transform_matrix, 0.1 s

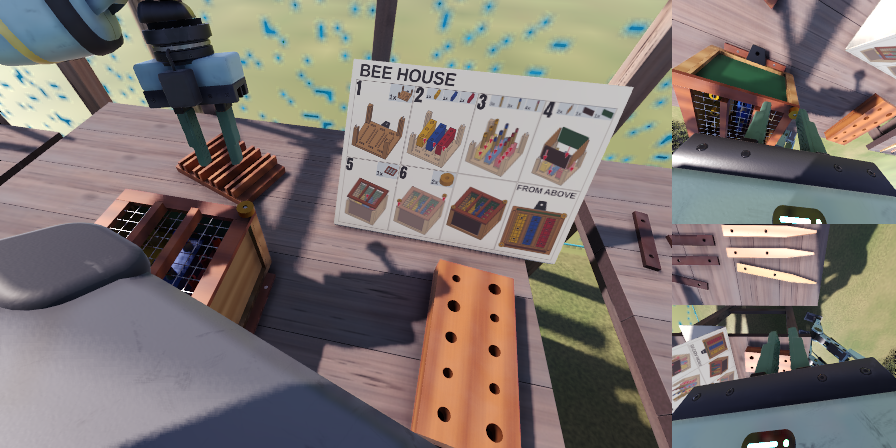R 440 -366 302, 0 0 -100, -86 -51 0, 14. L 404 341 216, -18 -19 -96, 44 -89 10, 36. Base. Head 29 52. Camera 188 36 482, 55 30 -78, 48 -88 0
right matrix: 0.506 -0.862 -0.003 0.440 -0.862 -0.506 0.001 -0.366 -0.003 0.002 -1.000 0.302; gripper: 0.014
left matrix: 0.882 0.437 -0.180 0.404 0.404 -0.895 -0.191 0.341 -0.244 0.096 -0.965 0.216; gripper: 0.036
base: 0.000 0.000 0.000
head: 0.500 0.899

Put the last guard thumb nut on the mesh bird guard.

left matrix: 0.799 0.563 -0.212 0.411 0.512 -0.821 -0.253 0.352 -0.316 0.094 -0.944 0.218
